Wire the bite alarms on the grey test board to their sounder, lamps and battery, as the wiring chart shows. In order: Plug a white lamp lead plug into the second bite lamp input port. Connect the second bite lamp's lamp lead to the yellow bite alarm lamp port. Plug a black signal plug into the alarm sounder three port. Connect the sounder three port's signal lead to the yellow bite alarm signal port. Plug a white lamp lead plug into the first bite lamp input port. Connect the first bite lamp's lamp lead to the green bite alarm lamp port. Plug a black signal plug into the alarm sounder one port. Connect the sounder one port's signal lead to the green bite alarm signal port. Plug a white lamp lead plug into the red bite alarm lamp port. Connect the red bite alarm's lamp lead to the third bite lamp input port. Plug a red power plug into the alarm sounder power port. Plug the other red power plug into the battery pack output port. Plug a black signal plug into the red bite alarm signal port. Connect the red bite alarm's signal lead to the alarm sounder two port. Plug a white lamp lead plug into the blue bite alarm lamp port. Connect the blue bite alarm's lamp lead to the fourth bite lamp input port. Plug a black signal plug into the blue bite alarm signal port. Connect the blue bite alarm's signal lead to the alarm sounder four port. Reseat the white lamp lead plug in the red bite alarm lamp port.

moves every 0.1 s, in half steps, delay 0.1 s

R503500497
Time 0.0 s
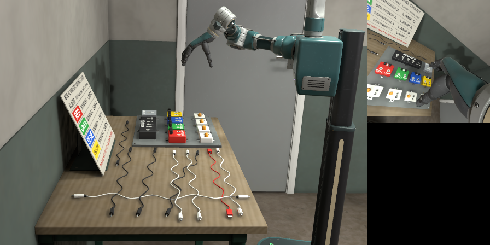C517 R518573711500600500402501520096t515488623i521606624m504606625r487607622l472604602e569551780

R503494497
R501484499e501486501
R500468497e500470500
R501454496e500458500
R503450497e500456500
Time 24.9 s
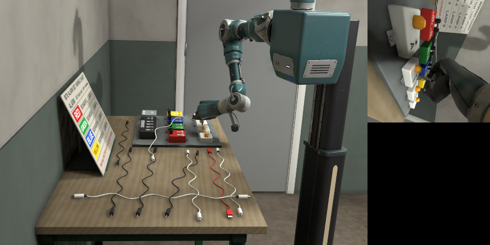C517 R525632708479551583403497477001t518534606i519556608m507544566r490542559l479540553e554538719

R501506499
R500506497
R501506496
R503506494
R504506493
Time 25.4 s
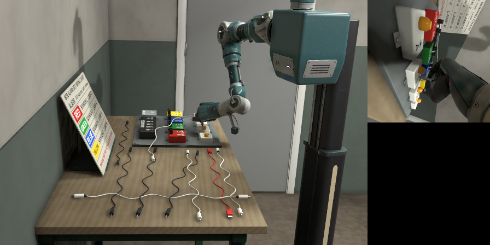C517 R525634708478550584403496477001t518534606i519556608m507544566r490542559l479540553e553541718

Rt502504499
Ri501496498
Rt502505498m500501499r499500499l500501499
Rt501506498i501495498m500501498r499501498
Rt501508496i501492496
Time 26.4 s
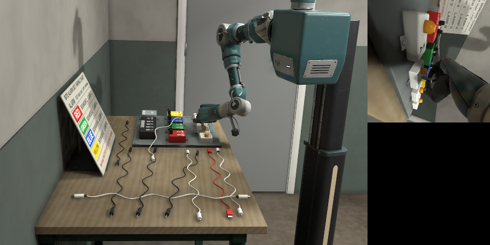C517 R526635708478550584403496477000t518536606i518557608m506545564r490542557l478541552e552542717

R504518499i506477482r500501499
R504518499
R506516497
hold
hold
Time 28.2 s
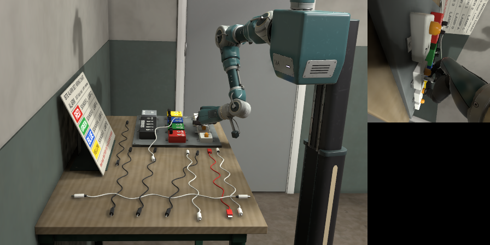C517 R526637707479550584403496477008t515531606i518563608m506545564r490543557l478541552e551544717

Rt502499500i500501500m500499507r500499503l501499506
R501496496i500499500m500500505r500497504
R503482492m500501503r500499505l501499504
R506464486t501500500m500500502
R501446482497500497500r500500502
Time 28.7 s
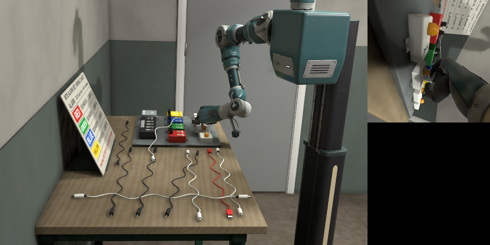C517 R526635706479550584403496477011t517529606i517566608m506543573r490540564l479539559e552542718

R493432479494500494500m500500501r500500501
R472428472489500491500
R449430460483500491500
R431444445483500494500t500503499i500497499
R422462433483500497500t500500499i500499500
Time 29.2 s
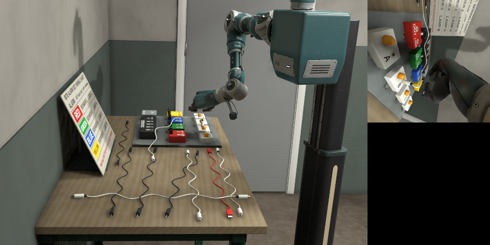C517 R520619700482559579402500478011t517529606i517566608m506543574r490540566l479539559e561528722

R423472425483500497500t500503499i500496499m500500499r500500499
R428476419484500496500t500500501i500500501m500501500r500501500
R438482412482500496500i500501500r500500501
R449486406476500496500i500501500m500500501r500500501
R464494407462500493500
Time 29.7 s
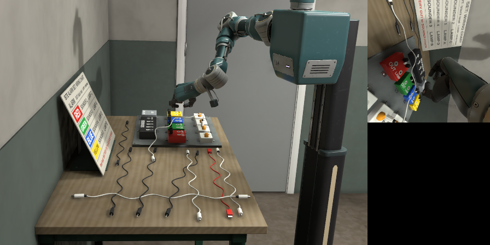C517 R499612676486573567402501478009t517530607i518564608m506544574r490540566l479539559e549536717

R473504411448500490500
R478510424439502487500
R475514435438502486500
R471518445436500487500
R468522450435500486500
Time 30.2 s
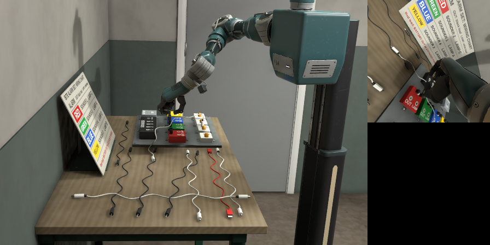C517 R491614655495596528402501479008t517530607i518564608m506543574r490540566l479539559e548535717

R468526453435500486500
R469532455436502487500
R469548455441502488500
R470564456448502490500
R479574467465500493500
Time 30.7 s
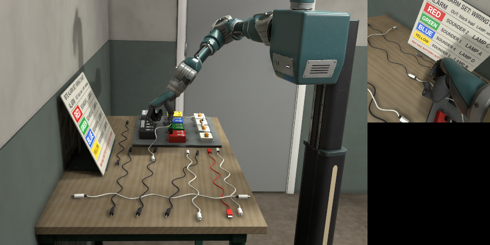C517 R482623639507595470402501480008t517530607i518564608m506543574r490540566l479539559e546537716

R490574482483500497500
R499560493
R503542497
R504522499
R503506497500500500500
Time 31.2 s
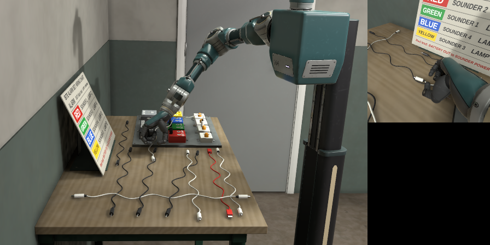C517 R478640633510589455402500480008t517530607i518564608m506543574r490540566l479539559e540550710

hold
hold
R503500500
hold
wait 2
R501506487
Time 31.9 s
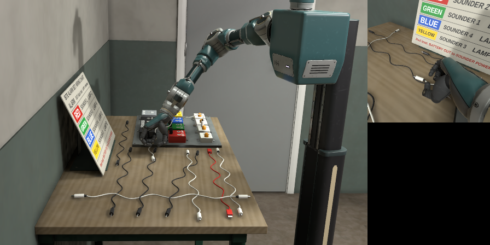C517 R478640634510588454402501480008t517530607i518564608m506543574r490540566l479539559e540549710

R502516476
R500526469e489530483
R500530472e487530482
R500528480e493528484
R501526490e500526489
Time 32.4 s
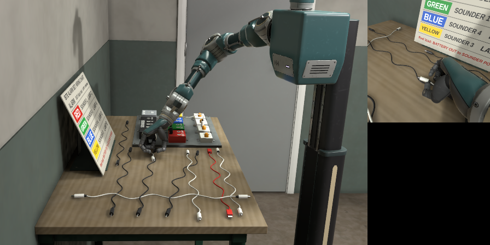C517 R478646628510588454402501480008t517530607i518564608m506543574r490540566l479539559e538555707

R504522496e501518493
R503516497e500512494
Re500504497
hold
hold
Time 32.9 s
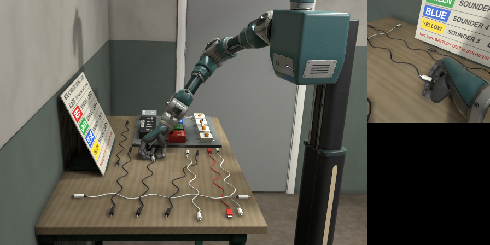C517 R477650627510588454402500480008t518530606i518564608m506543574r490540566l479539559e538559705

Rt499503500i500497500
Rt499505500i500495500
hold
Rt500503500i501495500
Ri501495500
Rt500502500i500501500
